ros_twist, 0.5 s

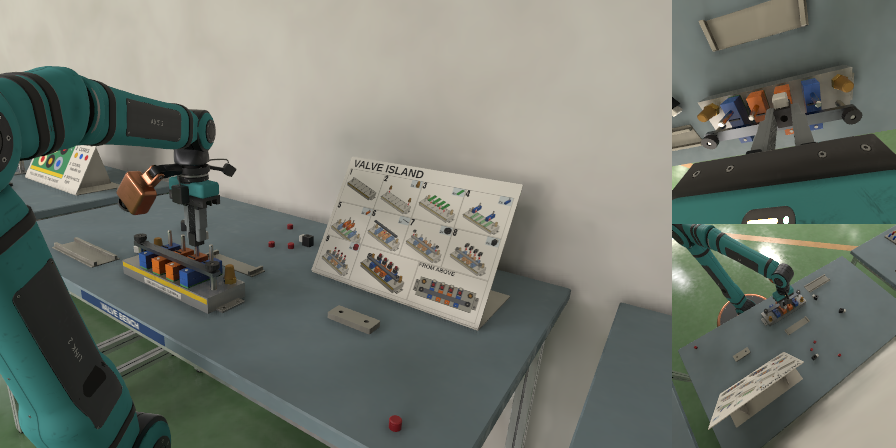R 391 89 119, 0 0 -100, -22 -98 0, 21. Camera -385 -568 469, 88 37 -31, 40 -92 4

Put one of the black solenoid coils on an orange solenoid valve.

twist: {linear: {x: 0.001, y: 0.001, z: -0.024}, angular: {x: 0.00, y: 0.00, z: 0.00}}
gripper: {position: 0.009}
